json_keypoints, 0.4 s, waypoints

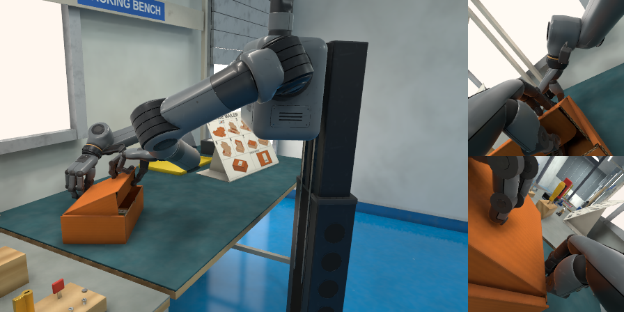R 622 -150 878, 6 16 -99, 39 91 17, 0, tips 16 41 123, 24 52 124, 6 50 124, -13 41 61. L 485 -139 944, 45 -3 -89, -89 5 -45, 44, tips 17 -17 124, 26 -78 125, 6 -77 125, -13 -40 66. Base. Camera 276 970 1299, -12 -96 -24, -99 11 4
{"right": {"points": [614.5, -169.2, 996.2, 618.1, -159.4, 876.2, 625.8, -141.2, 879.6], "thumb": [16.0, 40.6, 123.3], "index": [23.9, 51.7, 124.4], "middle": [5.6, 50.1, 124.1], "ring": [-13.3, 41.2, 61.4]}, "left": {"points": [430.7, -135.3, 1051.0, 456.4, -137.2, 929.5, 513.7, -140.1, 958.7], "thumb": [17.2, -16.6, 123.8], "index": [26.3, -77.7, 124.8], "middle": [5.6, -77.3, 124.7], "ring": [-13.1, -40.1, 66.4]}, "base": [0.0, 0.0, 0.000]}

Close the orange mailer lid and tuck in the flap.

{"right": {"points": [614.3, -169.5, 995.2, 618.2, -159.7, 875.3, 626.1, -141.7, 878.7], "thumb": [17.3, 43.0, 122.2], "index": [23.8, 49.2, 123.5], "middle": [5.6, 48.9, 123.5], "ring": [-13.2, 40.2, 61.6]}, "left": {"points": [436.2, -134.7, 1055.9, 451.4, -136.1, 933.9, 501.9, -138.5, 952.0], "thumb": [18.0, -21.1, 123.2], "index": [26.8, -77.6, 124.8], "ring": [-13.1, -40.1, 66.7]}, "base": [0.8, 0.0, -0.001]}
